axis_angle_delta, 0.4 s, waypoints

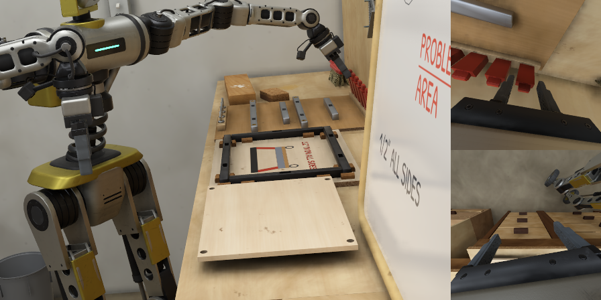R 359 -301 158, 0 0 -100, -77 64 1, 110. L 277 817 94, 42 32 -85, -60 80 0, 48. Base. Camera 1305 -1032 492, -62 73 -28, 78 62 -10

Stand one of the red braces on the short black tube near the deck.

right position: 0.0 0.0 0.0
left position: 1.7 1.1 -3.0
base: 0.0 0.0 0.0
